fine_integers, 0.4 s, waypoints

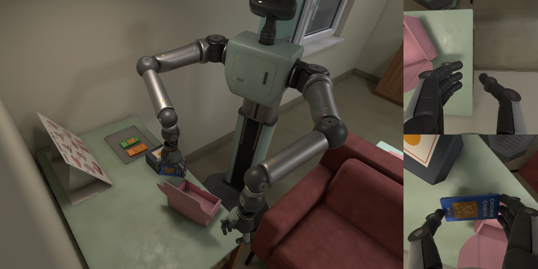R 518 -162 894, 0 1 -100, -45 89 1, 105, tips 0 -62 146, 23 61 147, 0 61 147, -23 61 147. L 653 242 942, 2 -8 -100, 38 92 -7, 31, tips 0 25 145, 23 -24 146, 0 -24 146, -23 -23 147. Base. Camera 1141 348 1824, -65 -38 -65, -55 83 7
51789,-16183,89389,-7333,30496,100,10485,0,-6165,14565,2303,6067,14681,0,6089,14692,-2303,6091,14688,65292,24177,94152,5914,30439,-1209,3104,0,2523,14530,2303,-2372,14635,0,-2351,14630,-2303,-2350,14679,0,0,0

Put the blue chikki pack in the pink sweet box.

54643,269,88913,-30,31406,184,9038,0,-5146,14663,2303,5501,14812,0,5528,14821,-2303,5532,14818,65262,24330,94085,5916,30441,-1239,3240,0,2513,14537,2303,-2423,14682,0,-2382,14638,-2303,-2355,14685,-4,-1,1
